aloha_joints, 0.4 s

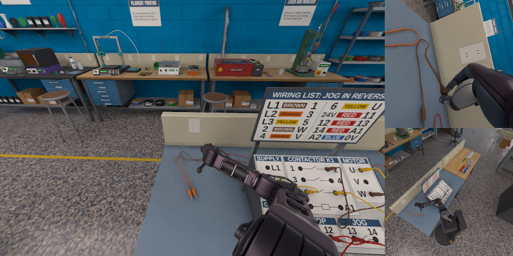R joints -4 54 -2 102 6 -64 29, 445 -496 109, 0 -51 -86, 95 -27 16, 1, tips 14 29 104, 13 48 105, 6 37 54, -9 36 47, -19 35 43. Torso joints 781. Base. Head -43 35. Camera 114 -64 669, 60 -56 -58, -69 -73 0
[-0.063, 0.951, -0.028, 1.779, 0.108, -1.121, 0.514, 0.02, 0.014, 0.029, 0.104, 0.013, 0.048, 0.105, 0.006, 0.037, 0.054, -0.009, 0.036, 0.047, -0.019, 0.035, 0.043, 0.781, 0.000, 0.000, 0.000, -0.755, 0.612]

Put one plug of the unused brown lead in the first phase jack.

[-0.544, 0.992, 0.547, 2.013, 0.438, -0.966, 0.561, 0.00, 0.016, 0.049, 0.097, 0.017, 0.029, 0.097, 0.006, 0.037, 0.053, -0.009, 0.036, 0.047, -0.018, 0.035, 0.043, 0.781, 0.000, 0.000, 0.000, -0.752, 0.613]
